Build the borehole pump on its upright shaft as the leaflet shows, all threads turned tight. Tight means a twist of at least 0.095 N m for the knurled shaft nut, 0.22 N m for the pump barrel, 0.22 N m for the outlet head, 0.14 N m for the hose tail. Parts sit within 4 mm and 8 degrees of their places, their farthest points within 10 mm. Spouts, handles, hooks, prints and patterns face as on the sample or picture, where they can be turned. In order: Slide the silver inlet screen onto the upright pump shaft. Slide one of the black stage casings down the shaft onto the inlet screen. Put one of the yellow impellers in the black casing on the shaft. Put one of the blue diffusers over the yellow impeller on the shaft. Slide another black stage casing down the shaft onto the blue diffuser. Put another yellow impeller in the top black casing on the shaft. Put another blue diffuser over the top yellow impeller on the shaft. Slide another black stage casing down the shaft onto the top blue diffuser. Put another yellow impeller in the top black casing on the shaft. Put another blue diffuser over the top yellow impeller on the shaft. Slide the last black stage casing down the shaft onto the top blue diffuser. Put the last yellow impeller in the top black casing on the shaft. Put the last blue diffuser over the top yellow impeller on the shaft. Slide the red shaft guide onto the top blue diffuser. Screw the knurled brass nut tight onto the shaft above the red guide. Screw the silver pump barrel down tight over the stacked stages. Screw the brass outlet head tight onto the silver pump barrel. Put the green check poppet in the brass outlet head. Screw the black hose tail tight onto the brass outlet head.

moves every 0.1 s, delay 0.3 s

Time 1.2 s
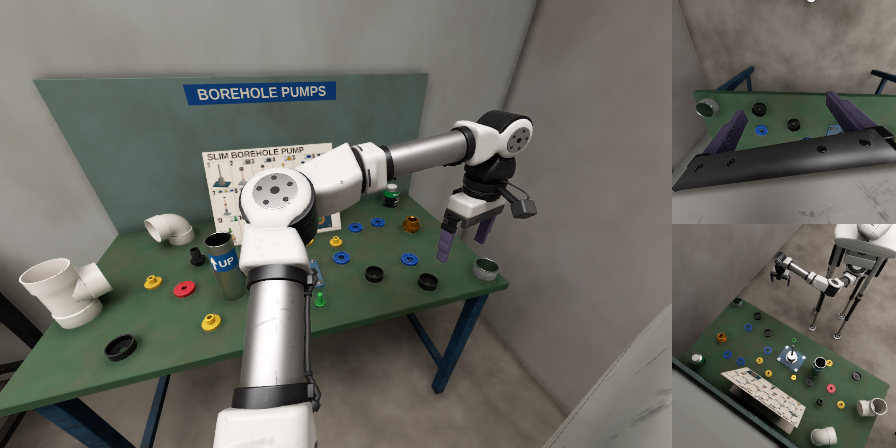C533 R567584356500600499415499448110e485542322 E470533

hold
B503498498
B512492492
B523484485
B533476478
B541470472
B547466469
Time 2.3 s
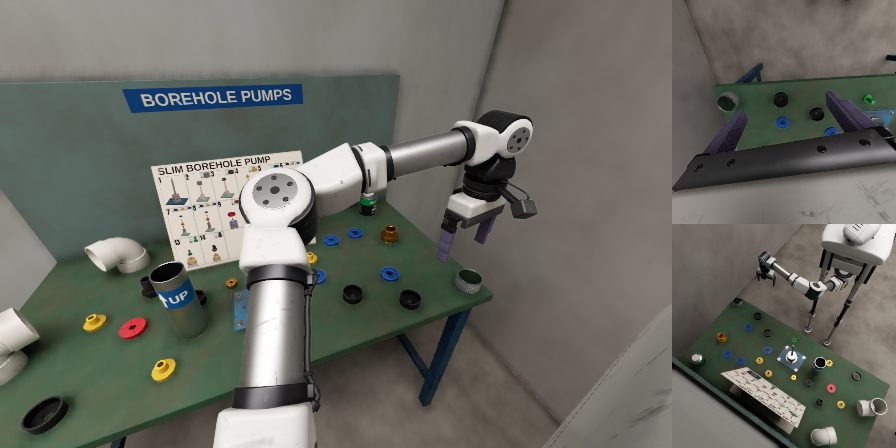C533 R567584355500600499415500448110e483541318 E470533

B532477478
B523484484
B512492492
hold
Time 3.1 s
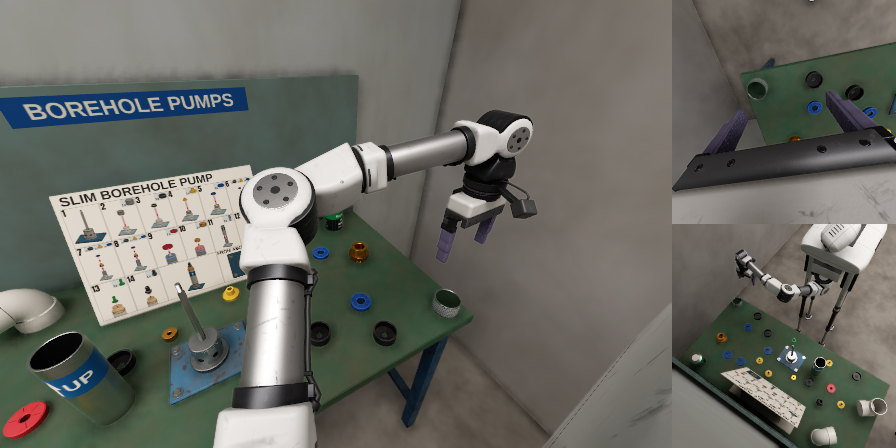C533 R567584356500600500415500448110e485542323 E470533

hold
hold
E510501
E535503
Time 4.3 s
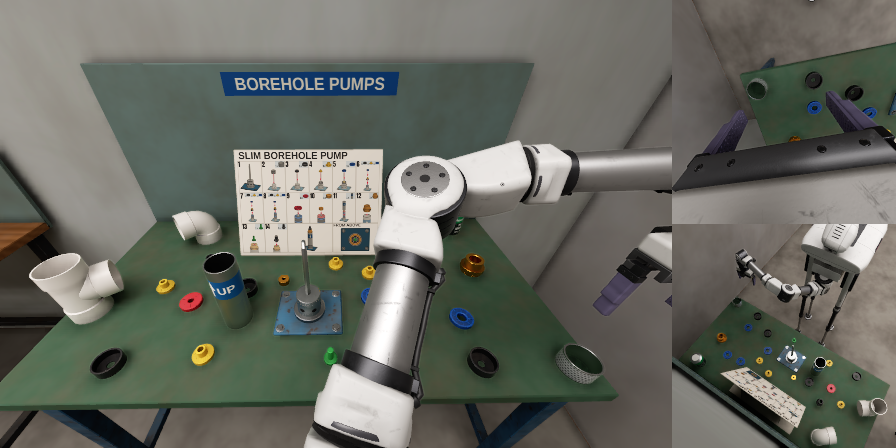C536 R627583301499600500400499503110e540540318 E503536

hold
hold
hold
hold
R501500500499498500484
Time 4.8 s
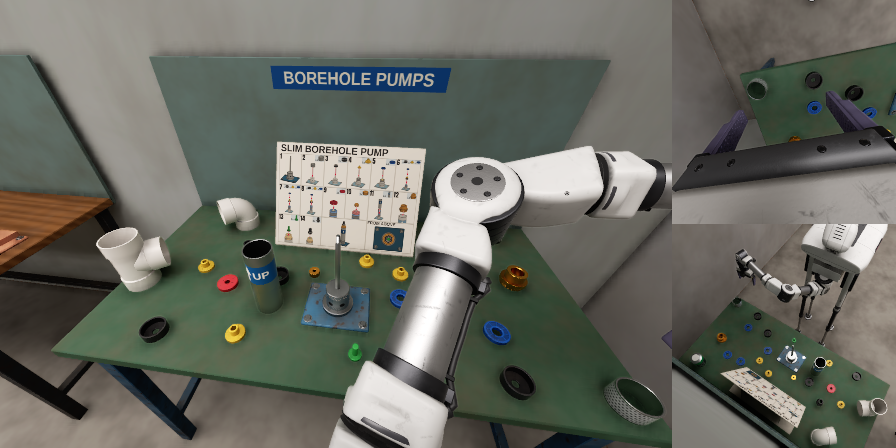C537 R629583296499600500400499507110e543540316 E505536

R502502500498495499500
R504508501496492499500
R507513502494489500500
R509517502493486500500
R511520502492484499500
R511520503492484498500
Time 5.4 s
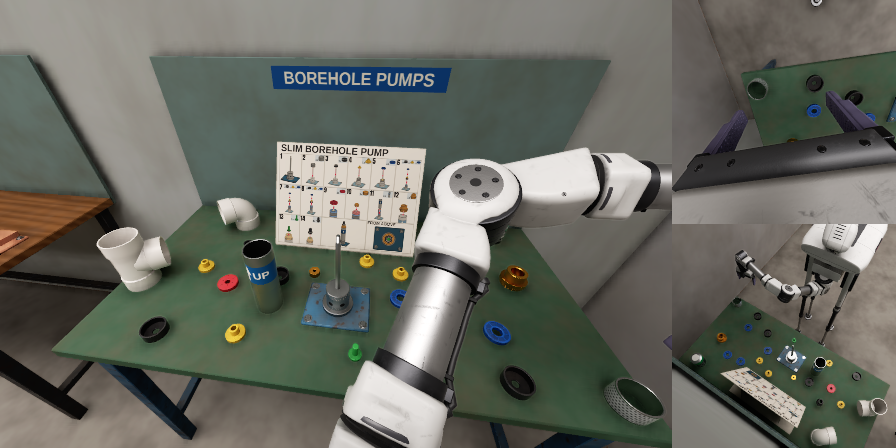C537 R631585296501600495400500498107e544543318 E505536

R511520503492484498500
R511520502492484498500
R512520502493484497500
R512520503493484497500
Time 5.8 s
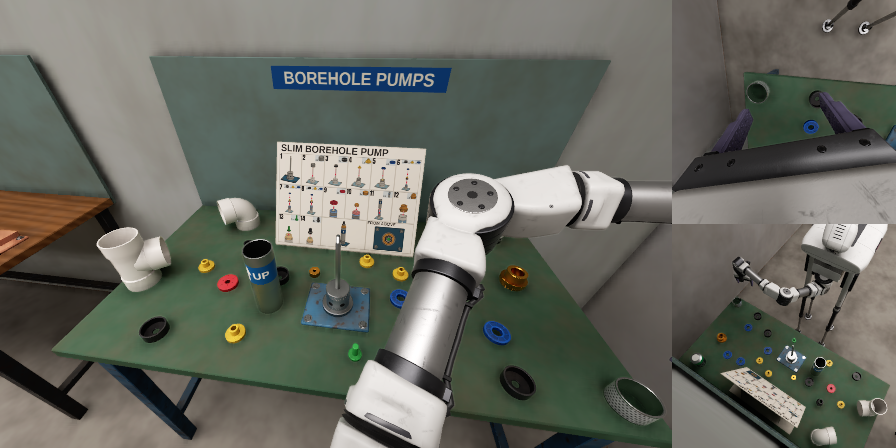C537 R636595298505598483404500472094e544549320 E505536

R512519504493484496500
R512519504493483495500
R512519503493483495500
R512520503493484495500
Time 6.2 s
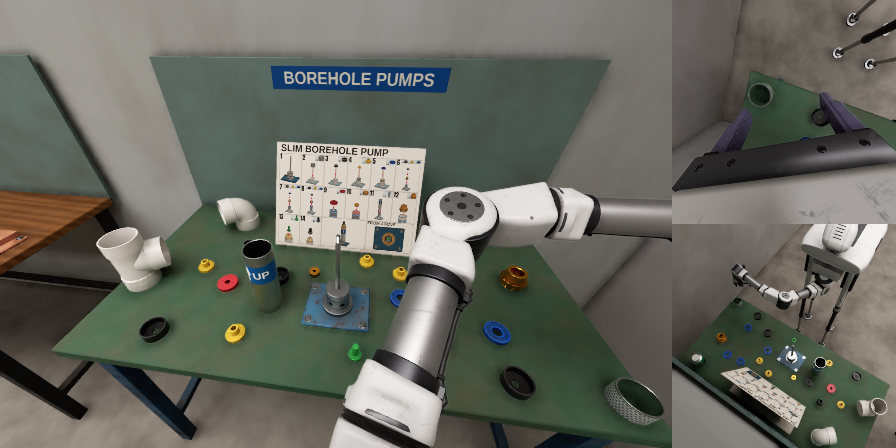C537 R641603299515596475414500449094e543555323 E505536

R512520504494484495500
R513519504495484494500
R513519505495484494500
R512519505495484493500
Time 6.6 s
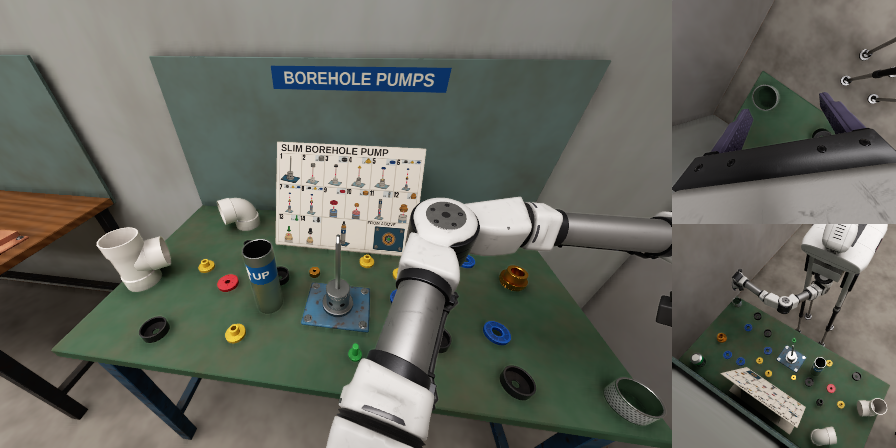C537 R646612300529591471429500429094e540561326 E505536

R513519505495484493500
R513519505496484493500
R513519506496484493500
R512519506497484492500
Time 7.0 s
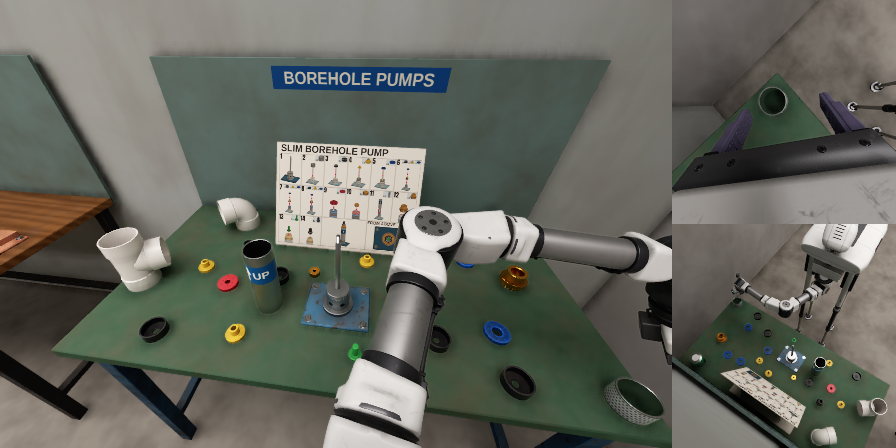C537 R652620302544586474449500414094e536566329 E505536

R512519506497483492500e499497500
R512518507498483492500
R512518506498484492500
R510519505499486493500
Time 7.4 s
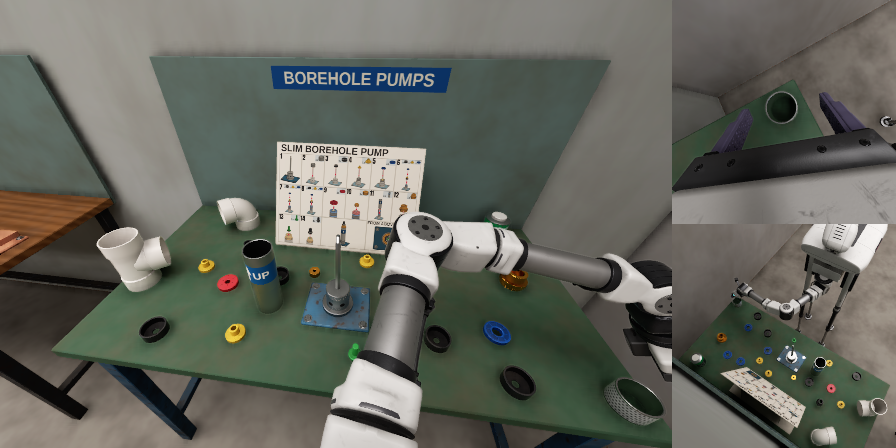C537 R657628305557580481468500405094e535568330 E505536

R506520504499488494500
R503515503499492496500
R501509501499495498500
R500505501
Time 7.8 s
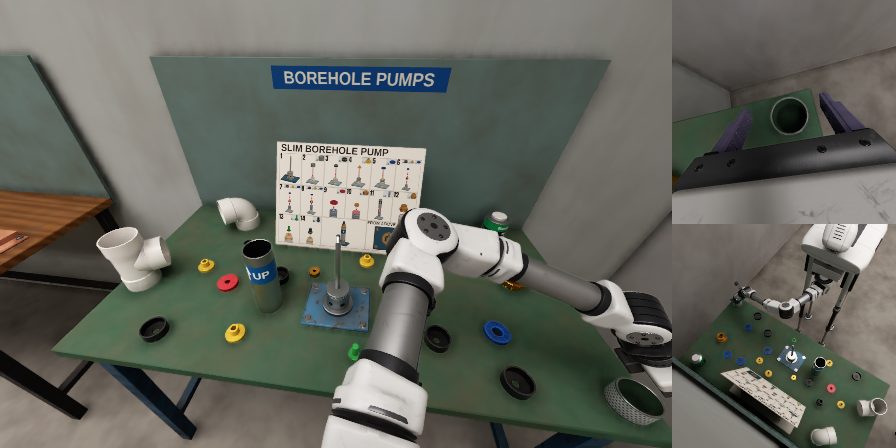C537 R661637308569572495492500400094e537566329 E505536

R500503500
hold
hold
hold
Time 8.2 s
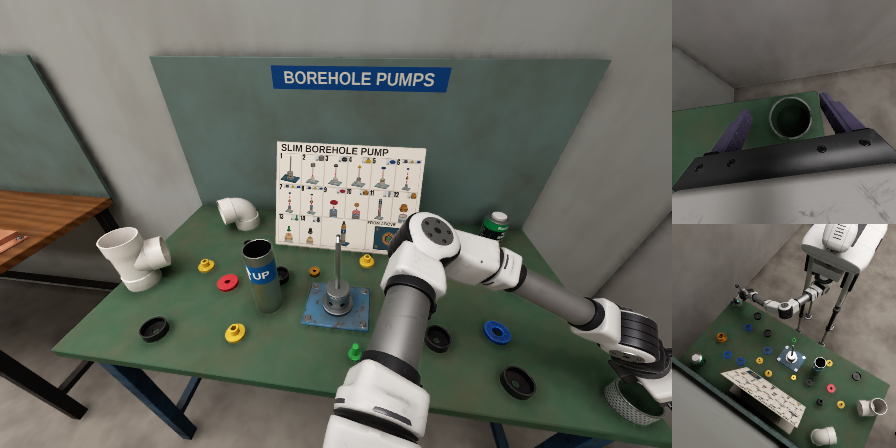C537 R661640308570571497497500400094e537568329 E505536

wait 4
R500505498
R499511497500500499500
R499517498
R500520500e504513500
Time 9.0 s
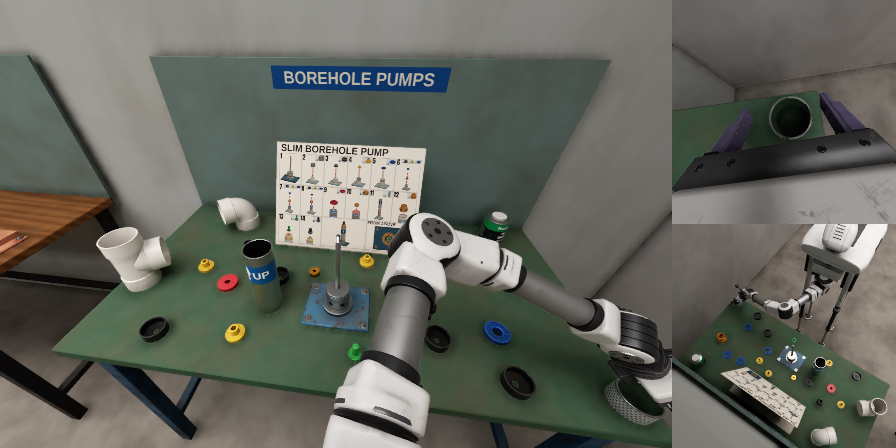C537 R662641307571571498497500400094e537569329 E505536

R501521500e505511499
R500521499
R500518499
R500514500
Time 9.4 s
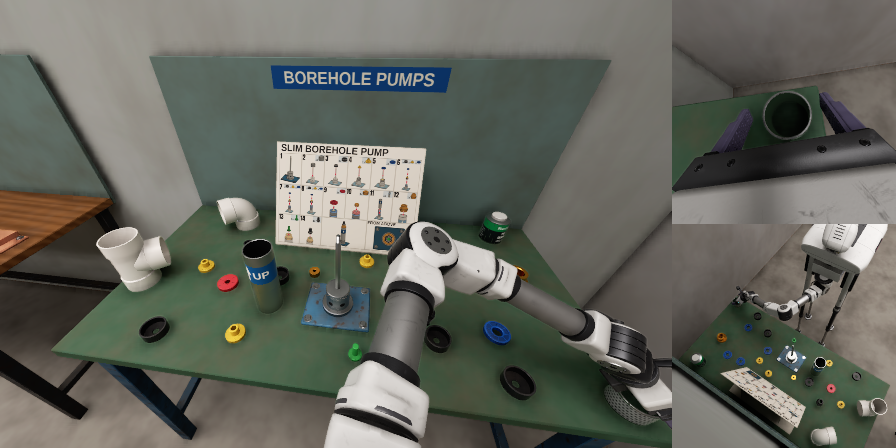C537 R662649307571570498497500400094e538574329 E505536

R499508501
hold
hold
R500500500500500500473
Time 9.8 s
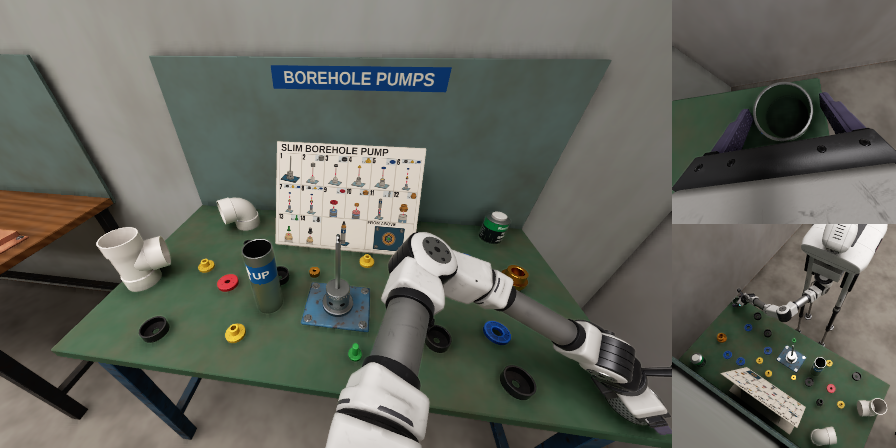C537 R661655307571570497497500400094e539579329 E505536

hold
hold
hold
hold
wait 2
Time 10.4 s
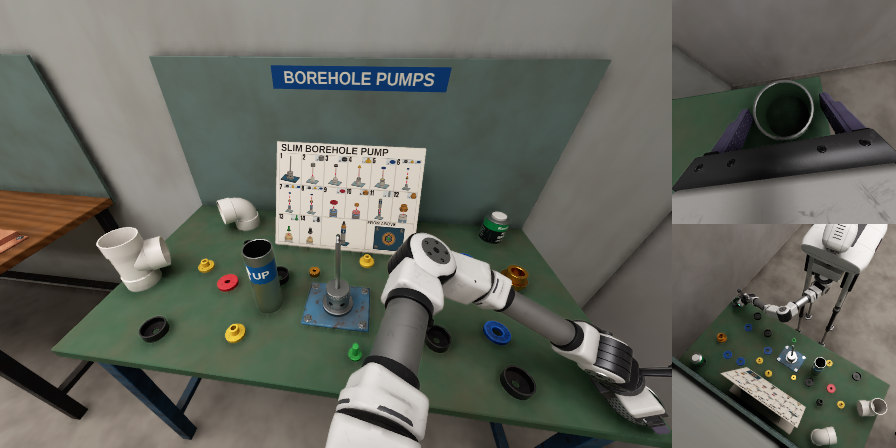C537 R661655307571570497497500400082e539579329 E505536

hold
R497495500
R492488500
R485477501
R478468501500499500500e477472506
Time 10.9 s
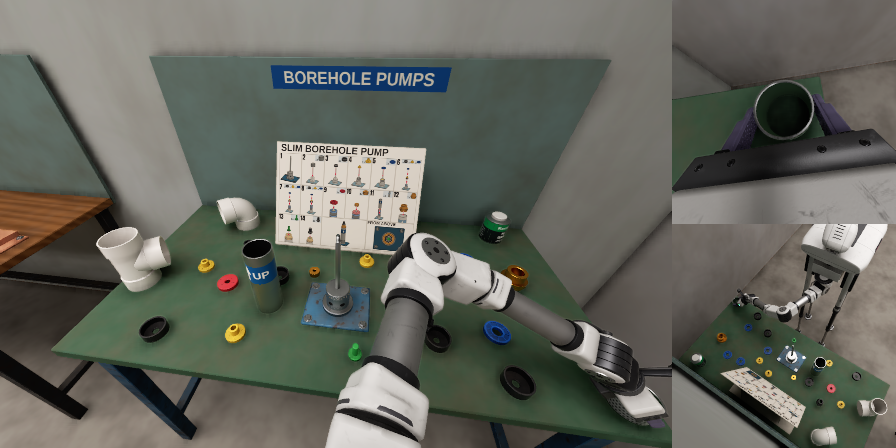C537 R660653307571570498497500400075e538578329 E505536

R469465505500498500500e471470506
R463468510500496501500
R458474516500494500500
R456479519500492500500
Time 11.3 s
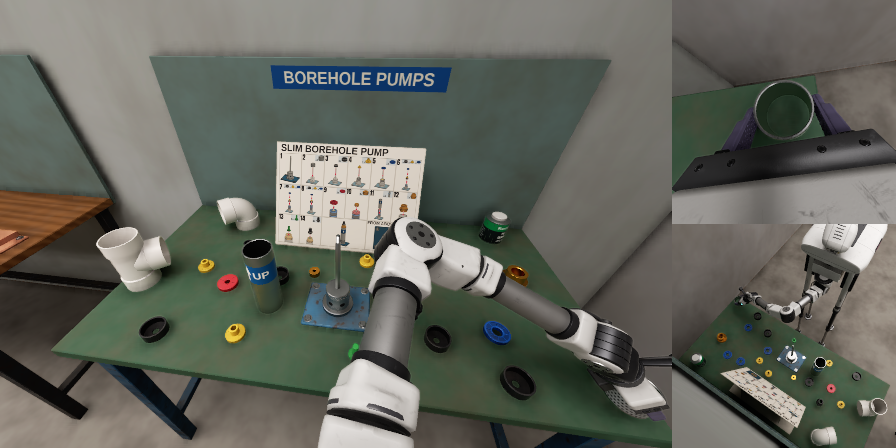C537 R651642308571570499498500400075e528569332 E505536

R455480520500491500500e454482501
R455480520500491500500
R454481521500491500500
R454481521500491500500e453481491
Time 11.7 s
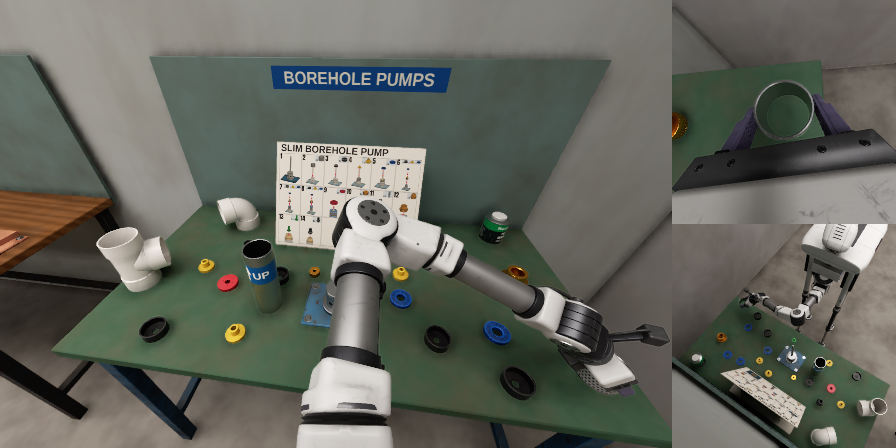C537 R630631316571570508511500401075e509561333 E505536

R454481521500491500500e450490490
R455480520500491501500e449498489
R455481521499491500500e450497485
R454481521500492500500e449503483
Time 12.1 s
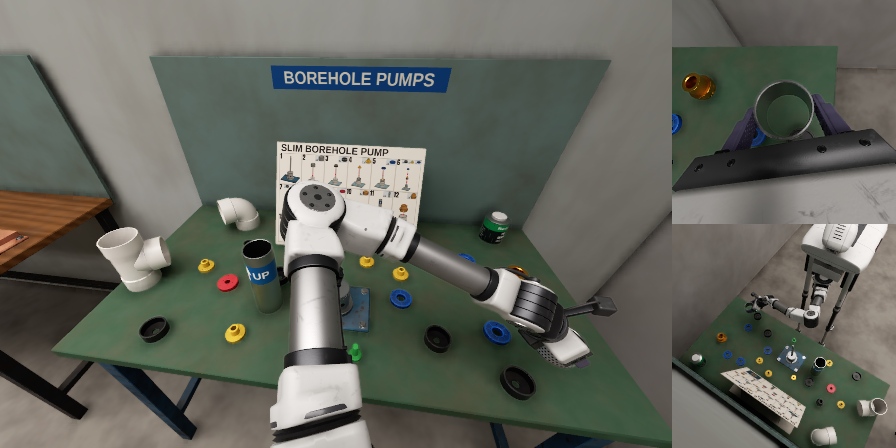C537 R612623323569570517523500403075e487555330 E505536

R454480520500492500500e450501479
R454480520500491500500
R455481521500491500500
R455481521500491500500e457506473
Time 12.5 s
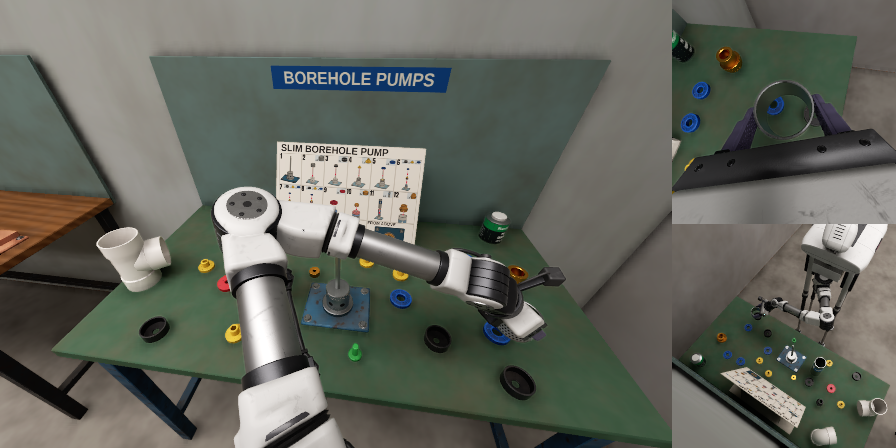C537 R592614332566570525535500406075e465555322 E505536

R454481520500491500500e459511472
R454480521500491500500
R455480520500491500500
R455480520500491500500
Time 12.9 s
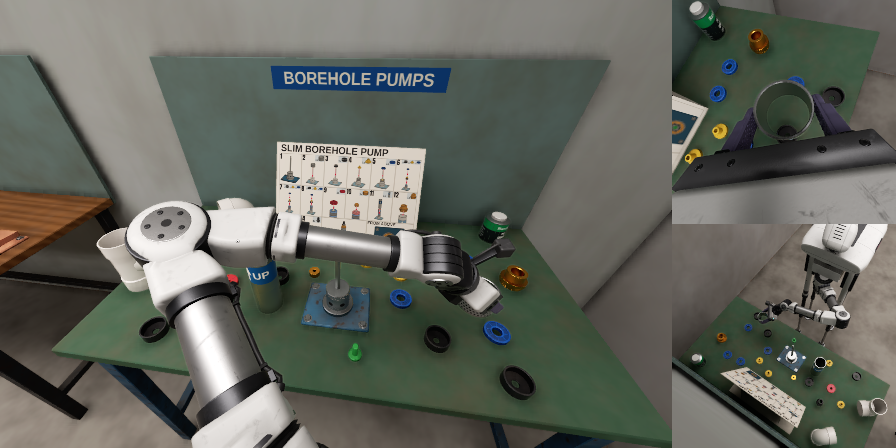C537 R572606340562570534548500412075e447555309 E505536

R454481520500491500500
R454481521500491500500
R454480521500492500500
R454480520500492500500
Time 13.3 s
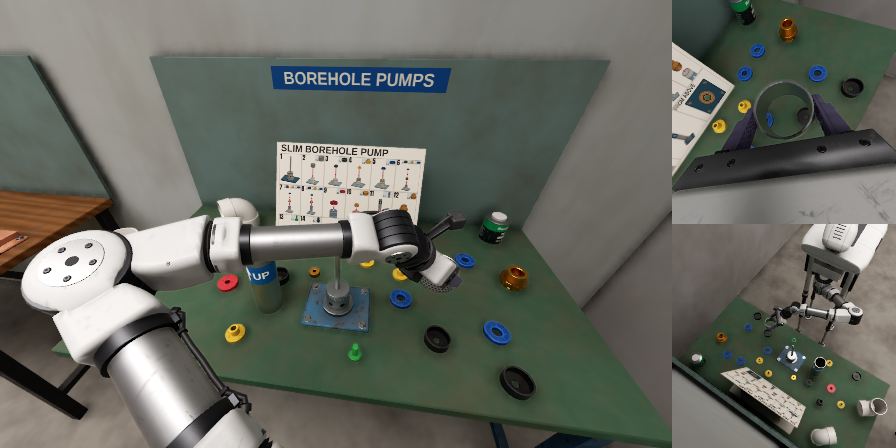C537 R552598348557570542559500419075e434554293 E505536

R454480520500491500500
R454480520500491501500
R454480520500491501500
R454481520500491500500
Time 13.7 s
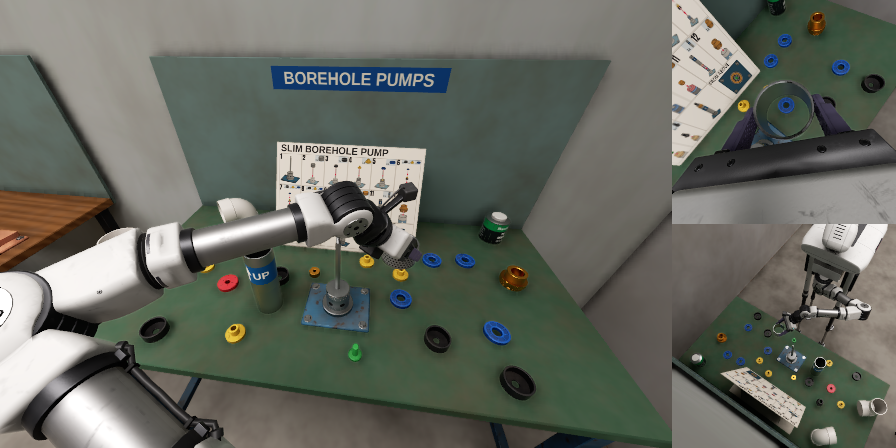C537 R532589357552570549569500427075e426556280 E505536

R457486519500492500500
R463492516500493500500
R474499511
R484503506500498500500
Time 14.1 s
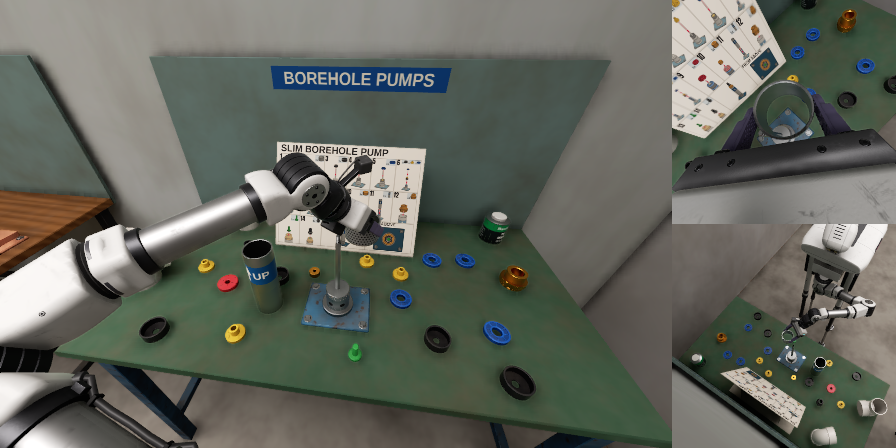C537 R510581366544571555578500438075e422557271 E505536

R493504503
R498503501
R500502500
R500502500
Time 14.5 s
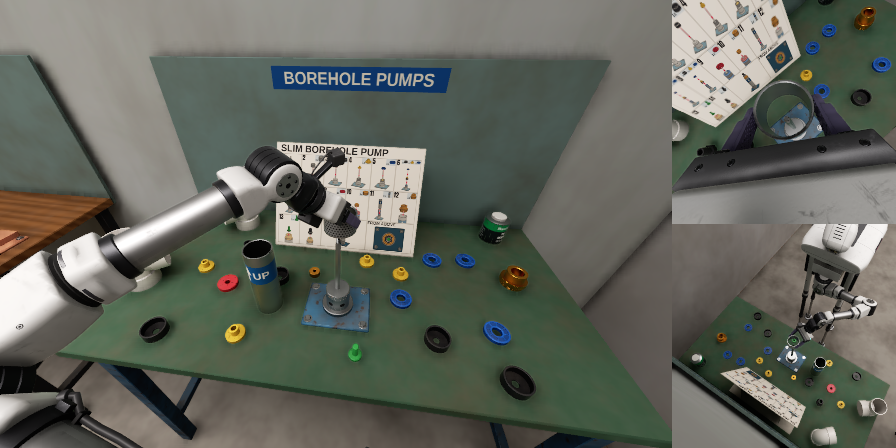C537 R504582368543571556580500440075e421559269 E505536

R500502500
R500502500
R500502500
hold
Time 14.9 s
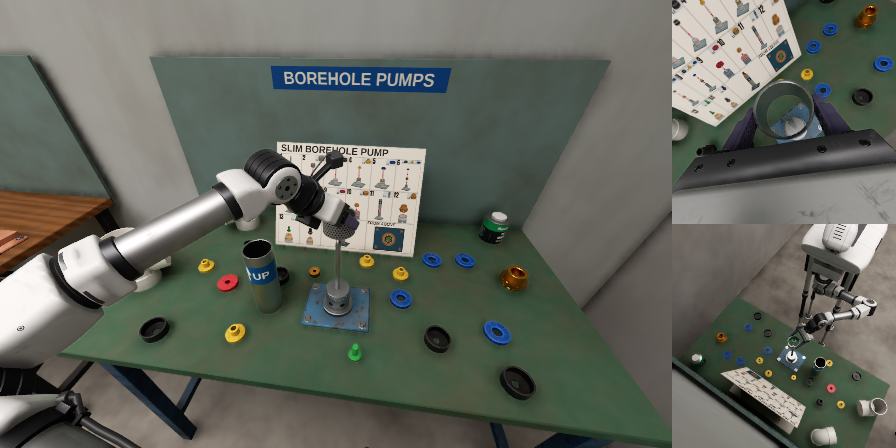C537 R504583368543571556580500440075e421559269 E505536

hold
R500500500
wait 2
R499506500
R498514500
R498526501
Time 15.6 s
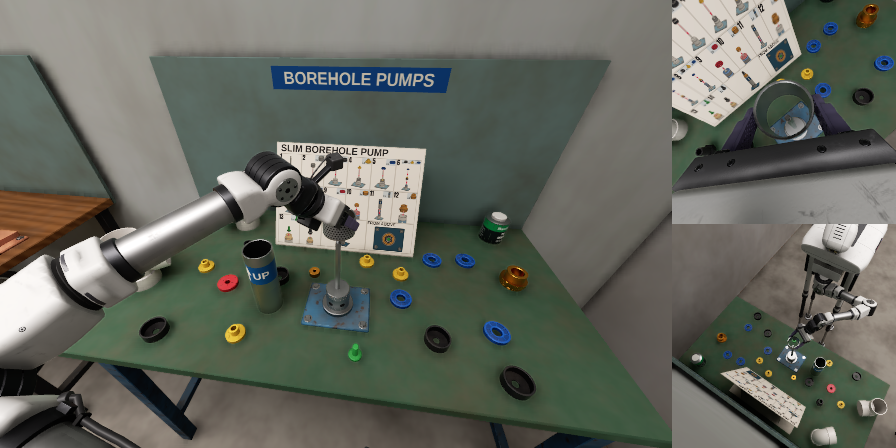C537 R504583368543571556580500440075e421560269 E505536

R499536501500499500500
R500543500
R500544499
R500545499
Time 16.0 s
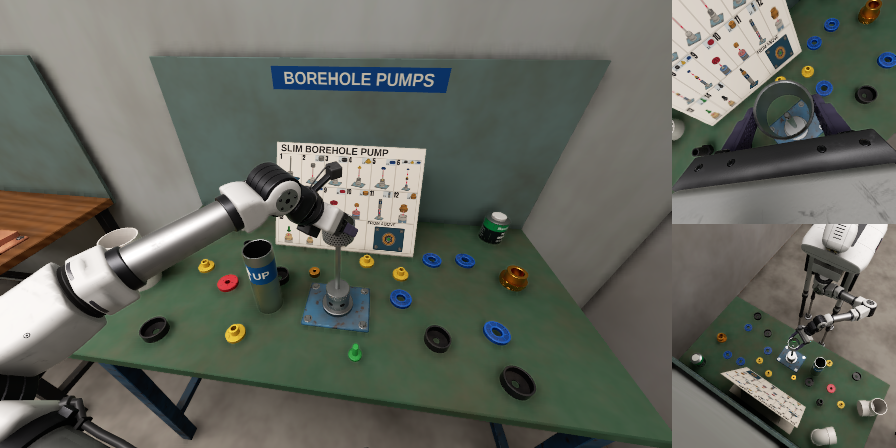C537 R503592368543571556580500440075e419564268 E505536

R500545500
R500545500
R500544500
R500539500
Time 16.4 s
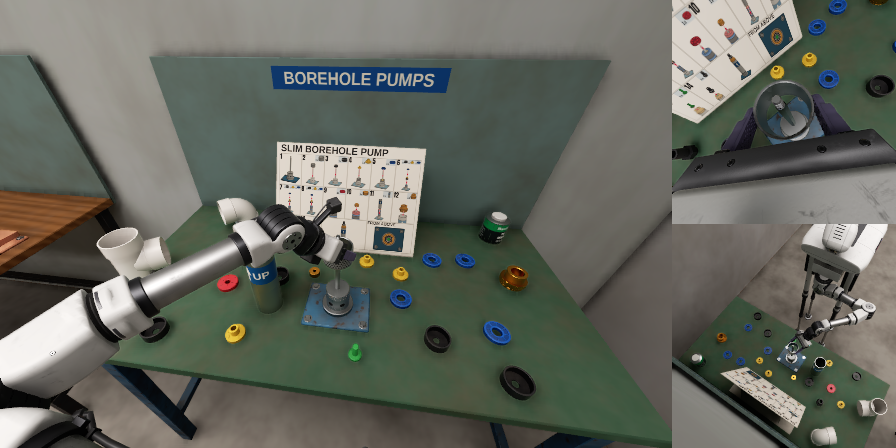C537 R503614368542571557580500440075e418573268 E505536

R500532500
R500522500
R500515499
R499514499
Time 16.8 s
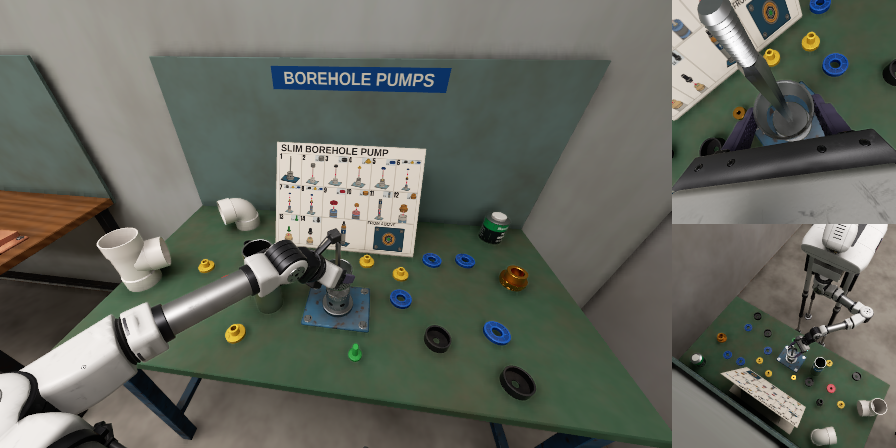C537 R504629368542571557580500440075e418583269 E505536

R499516500
R500519500
R500521500
R500521500
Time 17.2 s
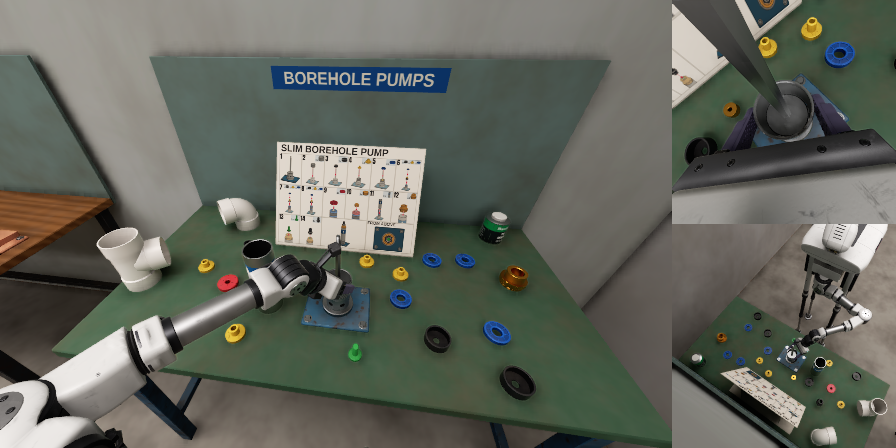C537 R504637368542571557580500440075e418587269 E505536

R500518500
R500514500
R500510500e501504501
Re500499501
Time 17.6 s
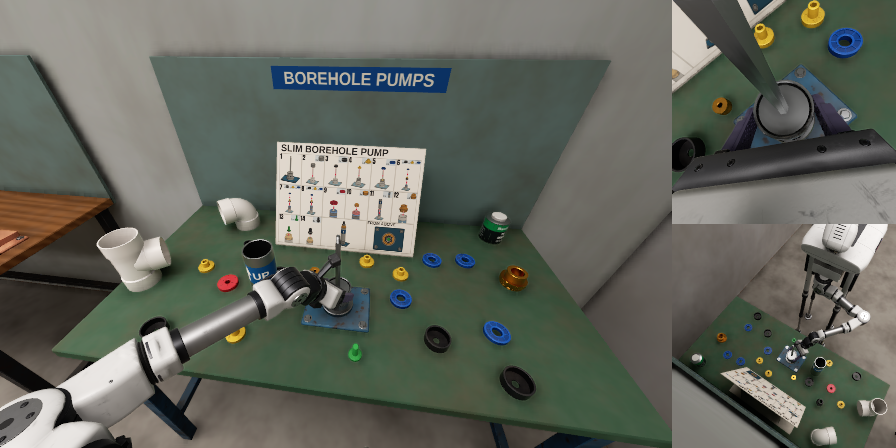C537 R504647368542571557580500440075e419593269 E505536

hold
hold
R500504500500500501518
hold
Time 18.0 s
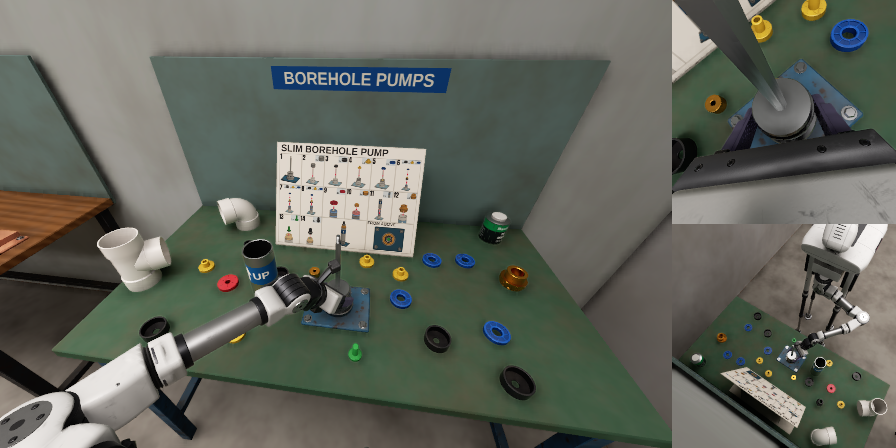C537 R504648369543570557580500440075e419593269 E505536

hold
hold
hold
hold
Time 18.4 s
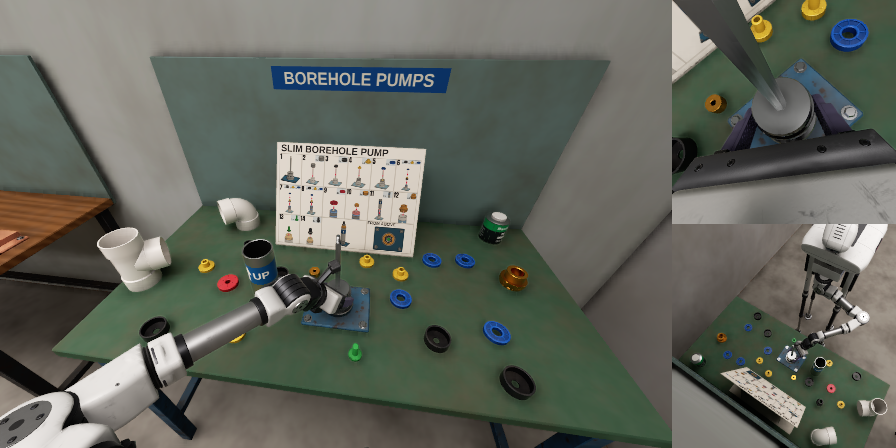C537 R504649368542571557580500440093e419594269 E505536

R499498499
R496496495
R493492490
R488484481
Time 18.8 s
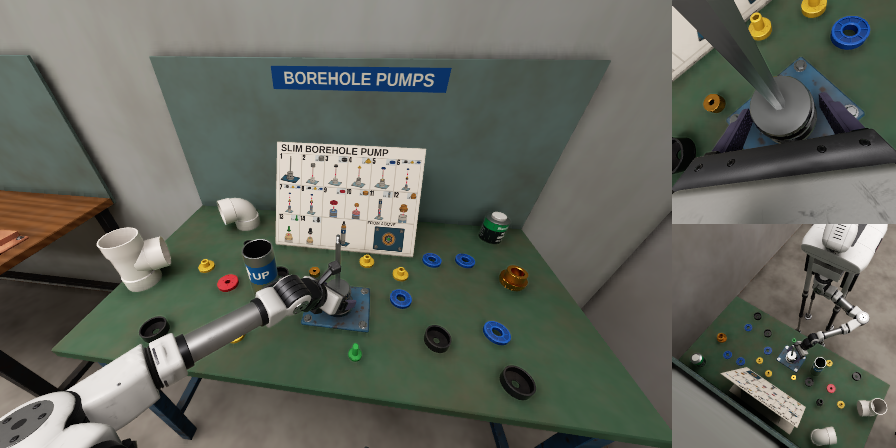C537 R504649368542571557580500440093e419594269 E505536

R488477474500502500490
R502470475500504500500
R520468480500506500500
R537477483499508500500
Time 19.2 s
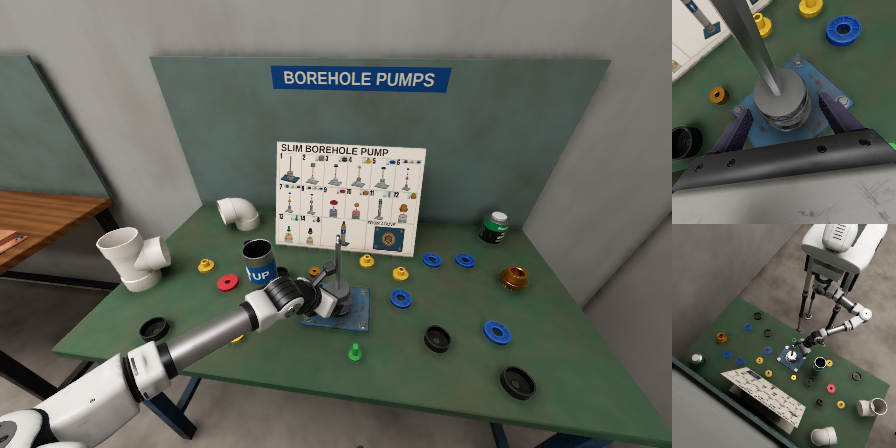C537 R499641359543570557579501439093e416588260 E505536

R548488483499510500500
R553497482500510499500
R553503482500509499500e512510537
R554506482500508500500e515512542
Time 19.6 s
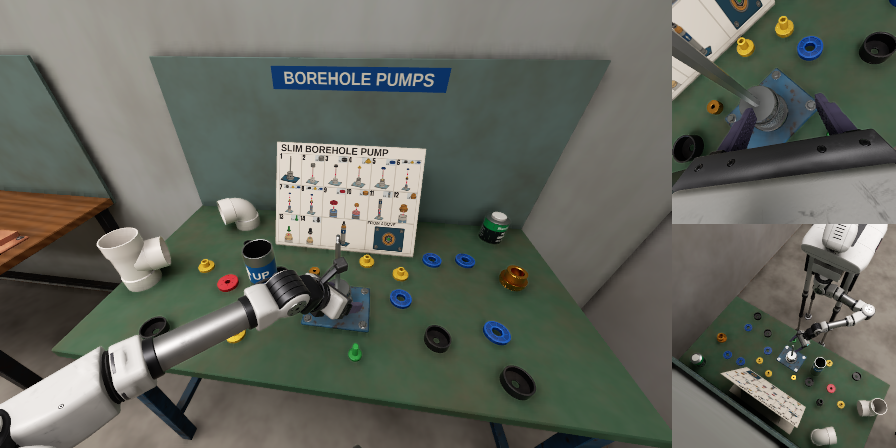C537 R514632353548571551572500431083e417582264 E505536

R553506482500509500500e519515543
R553507482500509500500e521518543
R553509483500509500500e527518545
R552515487500508500500e530521544
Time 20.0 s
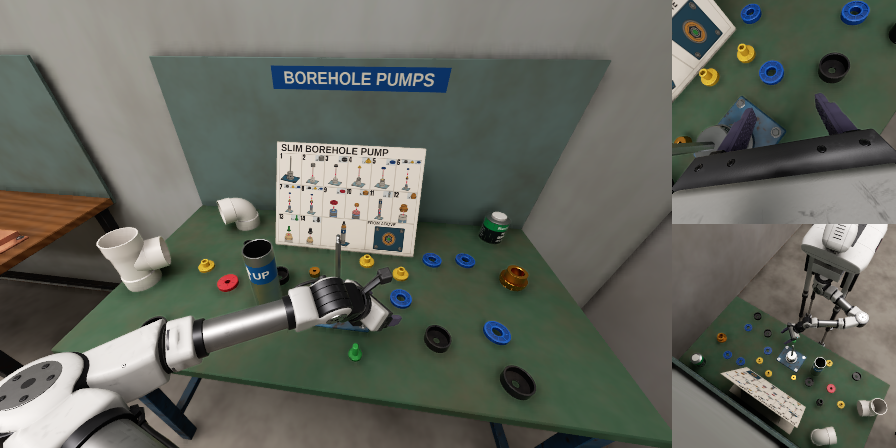C537 R537634345555571544563500422083e423587281 E505536

R548522493500508500500e532524539
R540528499500507500500e530525530
R531530504500505499500e525522521
R520524505500503499500
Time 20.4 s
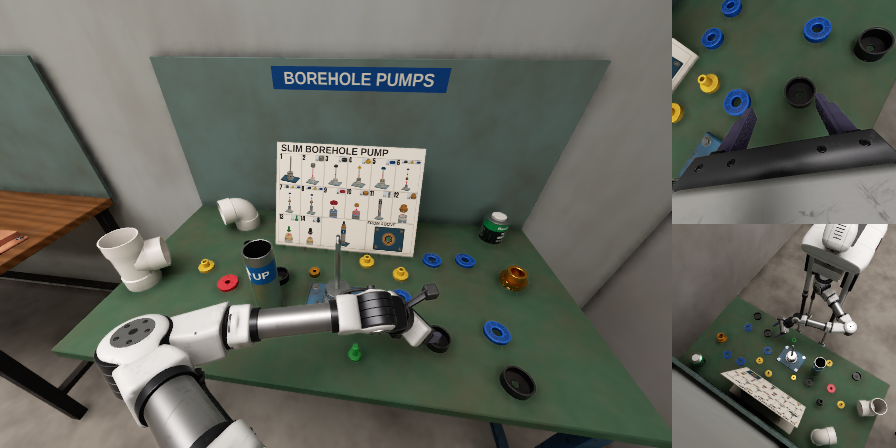C537 R559641340560571537552500415083e435596300 E505536

R510515503
R504507501
R501503501
hold
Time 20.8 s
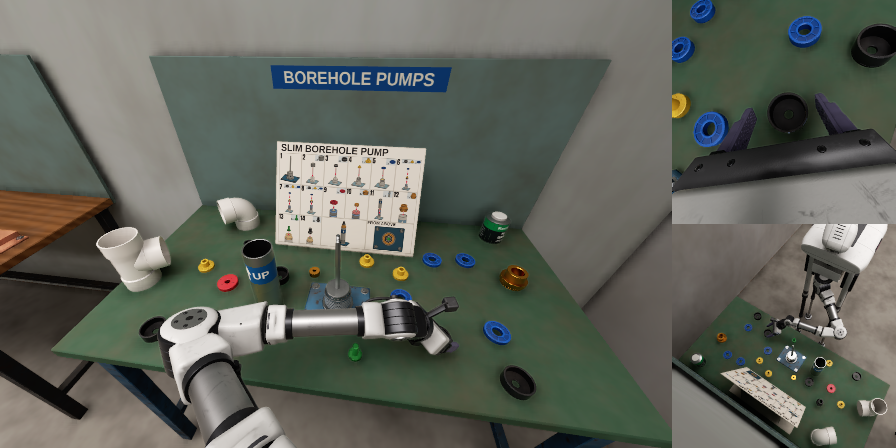C537 R569651342562570534548500412083e443604307 E505536

R500500501
hold
hold
hold
hold
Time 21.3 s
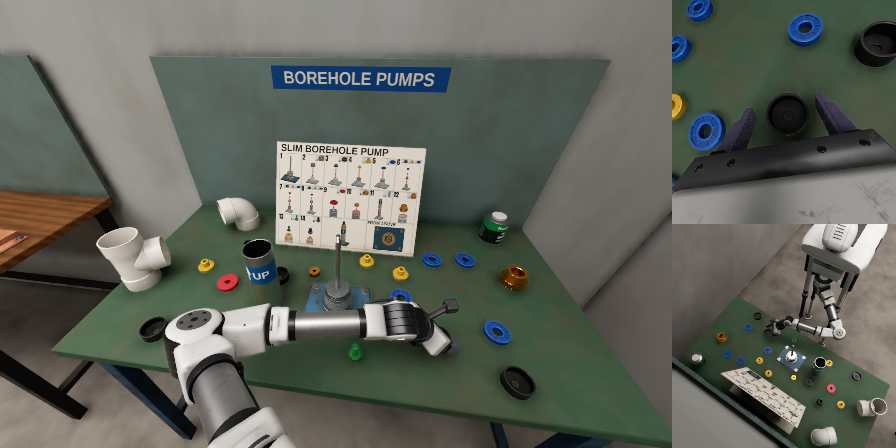C537 R569652342562570534548500412083e444604307 E505536

hold
R500505499
R500510498500501500500
R500512499
R500511500
R501507500
hold
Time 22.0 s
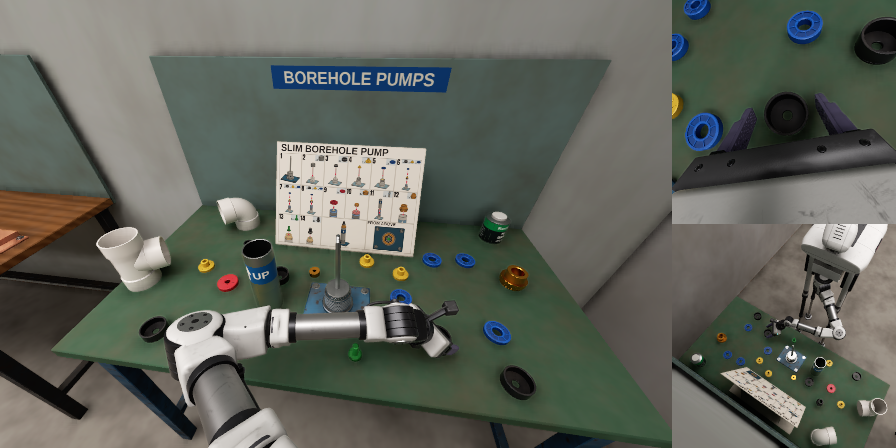C537 R569654342563570533547500412083e444606306 E505536

hold
R499500500500500501472
hold
hold
